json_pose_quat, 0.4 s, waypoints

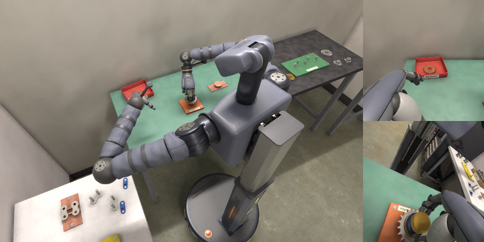R 480 -84 96, 0 0 -100, -87 49 0, 44, tips 15 17 125, 23 76 126, 6 76 126, -10 40 66, -21 39 59. L 508 196 181, 10 -52 -85, -98 -18 0, 96, tips 15 12 123, 24 -106 124, 6 -106 126, -10 -40 66, -21 -39 59. Base. Camera -281 502 1031, 52 -35 -78, -58 -81 -3
{"right": {"position": [0.480, -0.084, 0.096], "rotation": [0.000, -0.503, 0.864, 0.000], "gripper": 0.044, "thumb": [0.015, 0.017, 0.125], "index": [0.023, 0.076, 0.126], "middle": [0.006, 0.076, 0.126], "ring": [-0.010, 0.040, 0.066], "little": [-0.021, 0.039, 0.059]}, "left": {"position": [0.508, 0.196, 0.181], "rotation": [0.176, 0.738, -0.617, 0.212], "gripper": 0.096, "thumb": [0.015, 0.012, 0.123], "index": [0.024, -0.106, 0.124], "middle": [0.006, -0.106, 0.126], "ring": [-0.010, -0.040, 0.066], "little": [-0.021, -0.039, 0.059]}, "base": [0.000, 0.000, 0.000]}

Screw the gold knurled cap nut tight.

{"right": {"position": [0.480, -0.085, 0.096], "rotation": [0.000, -0.810, 0.586, -0.006], "gripper": 0.043, "thumb": [0.015, 0.019, 0.125], "index": [0.023, 0.075, 0.126], "middle": [0.006, 0.075, 0.126]}, "left": {"thumb": [0.015, 0.012, 0.124]}}
